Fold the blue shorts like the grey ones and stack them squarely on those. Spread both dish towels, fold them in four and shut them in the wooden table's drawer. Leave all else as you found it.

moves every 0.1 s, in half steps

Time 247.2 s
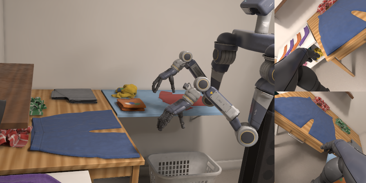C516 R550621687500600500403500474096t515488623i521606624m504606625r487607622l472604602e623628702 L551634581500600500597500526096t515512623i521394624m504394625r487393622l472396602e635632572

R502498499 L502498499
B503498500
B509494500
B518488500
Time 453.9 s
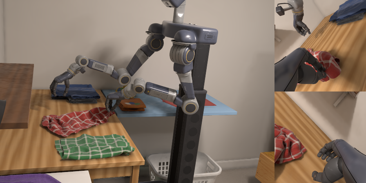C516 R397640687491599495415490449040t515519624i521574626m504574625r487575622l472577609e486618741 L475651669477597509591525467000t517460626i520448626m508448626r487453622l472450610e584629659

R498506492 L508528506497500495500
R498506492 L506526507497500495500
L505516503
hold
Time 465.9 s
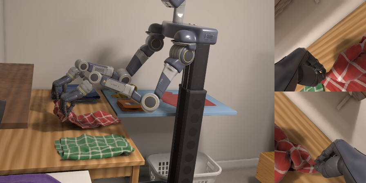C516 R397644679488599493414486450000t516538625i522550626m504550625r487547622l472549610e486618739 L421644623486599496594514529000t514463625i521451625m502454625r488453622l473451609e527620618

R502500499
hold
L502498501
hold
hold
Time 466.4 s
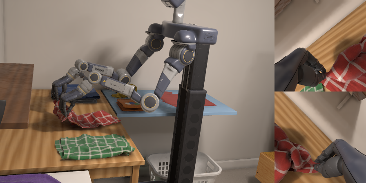C516 R397644679488599493414486450000t516538625i522550626m504550625r487547622l472549610e486618739 L421644623486599496595514529000t514463625i521451625m502454625r488453622l473451609e527619618

R502498501
R502494501 L502494501
R510472508497500505500 L507474504499504504500
R518450514496502507500 L513450509498508507500
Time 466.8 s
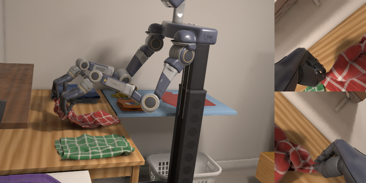C516 R398640680486599492415484450000t516538625i522550626m504550625r487547622l472549610e487619739 L421640623484599496595516527000t514463625i521451625m502454625r488453622l473451609e527620618

R524440518496502507500 L517440510498510509500
R524438518496500507500 L515438510498510509500e502494485
R523440517496500507500 L515440508498508509500
R521440517496500507500 L513438509498508509500
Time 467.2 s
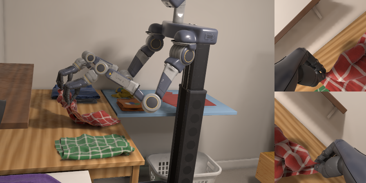C516 R402628683481598489415478451000t516538625i522550626m504550625r487547622l472549610e490621741 L424628625478597495595522521000t514463625i521451625m502454625r488453622l473451609e528619616

R521440517496500507500 L513440509498508509500
R521440517496500507500 L513440511498510509500
R523440517496500507500 L515440510498510509500
R523440517496502507500 L515438508498508509500
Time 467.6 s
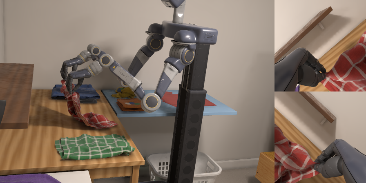C516 R407613687474596485417470453000t516538625i522550626m504550625r487547622l472549610e490621743 L426613628470595496594530513000t513463625i521451625m502454625r488453622l473451609e528618614

R521440517496502507500 L515440508498508509500
R521440517496500507500 L515442510498508509500
R525444516494498508500 L522444513500508508500
R529448515494496508500 L528448513501506510500
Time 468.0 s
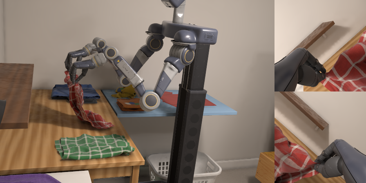C516 R411601690469593481419463454000t516538625i522550626m504550625r487547622l472549610e489620743 L430601630464593497593536508000t513463625i521451625m502454625r488453622l473451609e526616612

R531452516496496507500 L531452514501504510500e501494489
R529452517496496509500 L531452514500504508500
R529450517494494510500 L531450514498504509500
R529450517494494508500 L531450514499504511500
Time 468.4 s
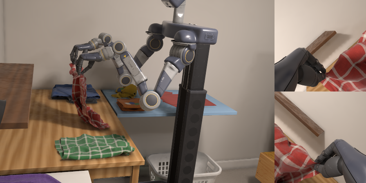C516 R417590693463590477424456452000t516537625i522550626m504550625r487547622l472549610e489620745 L436590633457590498590543505000t513463625i521451625m502454625r488453622l473451609e526615610

R529452517496496507500 L529452515501506510500
R529452517496496507500 L531452514500506508500
R529452517494496508500e485488512 L531452514498504509500
R529452517494494508500 L531452514499504511500
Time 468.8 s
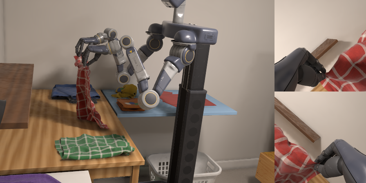C516 R423579697458587472428450452000t516537625i522550626m504550625r487547622l472549610e486618746 L442579636450587499587550501000t513463625i521451625m502454625r488453622l473451609e524613609

R529452517496494507500 L531452514501504510500
R531452514496496507500 L531452514501504510500
R530456513494496508500 L530456511500504508500
R530462513494496508500 L531462508500504508500
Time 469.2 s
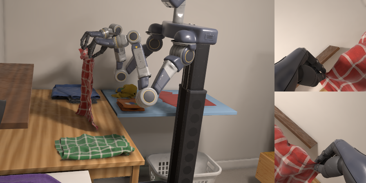C516 R429569700454583467433444451000t516537625i522550626m504550625r487547622l472549610e483615748 L448569639444583501583556499000t513462625i521451625m502454625r488453622l473451609e522610608

R530464511494496508500 L531464508501504510500
R532464510494496508500 L531464508501504510500
R532464510494496508500 L531464508501504510500
R530464511494496508500 L531464508501504510500e497486488
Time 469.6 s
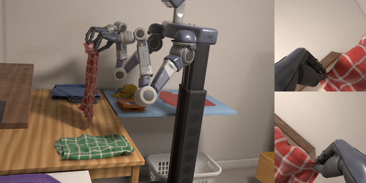C516 R436561702450578462438437452000t516537625i522550626m504550625r487547622l472549610e480613749 L455561641437578503578563497000t513462625i521451625m502454625r488453622l473451609e520608606

R530464511494496508500 L531466508501504510500e496484486
R530464511494498508500 L531464508501504510500
R530466511494498508500 L531464508501504510500
R530466511493496506500 L529466509500504508500
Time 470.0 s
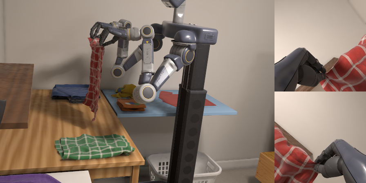C516 R442554704447573457443432454000t516537625i522550626m504550625r487547622l472549610e477610749 L461554642432573505573569495000t513462625i521451625m502454625r488453622l473451609e518604604

R519480507 L520480505499502504500
R507492502499498502500
hold
R502500499
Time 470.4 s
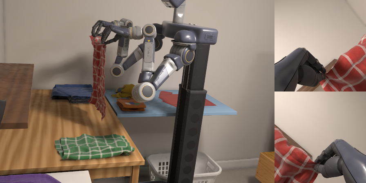C516 R443552704446572456445430454000t516537625i522550626m504550625r487547622l472549610e476609750 L462552643431572505572569494000t513462625i521451625m502454625r488453622l473451609e517602603

hold
L502498501
hold
hold
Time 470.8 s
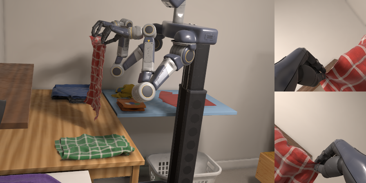C516 R443552704446572456445430454000t516537625i522550626m504550625r487547622l472549610e476609750 L462552643431572505572569494000t513462625i521451625m502454625r488453622l473451609e517602603

hold
hold
hold
hold
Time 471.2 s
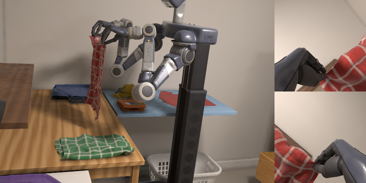C516 R443552704446572456445430454000t516537625i522550626m504550625r487547622l472549610e476609750 L462552643431572505572569494000t513462625i521451625m502454625r488453622l473451609e517602603

hold
hold
hold
hold
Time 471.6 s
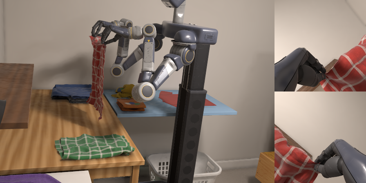C516 R443552704446572456445430454000t516537625i522550626m504550625r487547622l472549610e476609750 L462552643431572505572569494000t513462625i521451625m502454625r488453622l473451609e517602603

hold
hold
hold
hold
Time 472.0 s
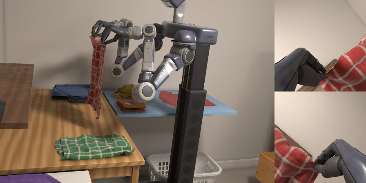C516 R443552704446572456445430454000t516537625i522550626m504550625r487547622l472549610e476609750 L462552643431572505572569494000t513462625i521451625m502454625r488453622l473451609e517602603

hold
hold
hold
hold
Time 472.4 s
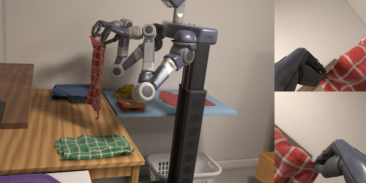C516 R443552704446572456445430454000t516537625i522550626m504550625r487547622l472549610e476609750 L462552643431572505572569494000t513462625i521451625m502454625r488453622l473451609e517602603

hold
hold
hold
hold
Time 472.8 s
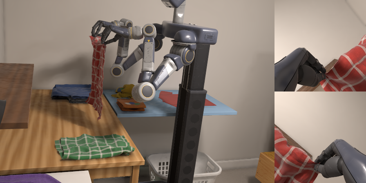C516 R443552704446572456445430454000t516537625i522550626m504550625r487547622l472549610e476609750 L462552643431572505572569494000t513462625i521451625m502454625r488453622l473451609e517602603

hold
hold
R511514503500498500500 L511514503501502502500
R521530507 L520530505501504502500
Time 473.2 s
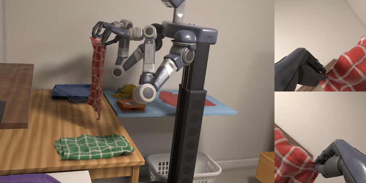C516 R444554705447572455445431454000t516537625i522550626m504550625r487547622l472549610e478610750 L463554643431572506571570493000t513462625i521451625m502454625r488453622l473451609e519604604

R523536508500496500500 L522536506500504500500
R523536508500494500500 L522536506500504500500
R521536507 L522536506500504500500
R518534505500496500500 L518536505499504498500
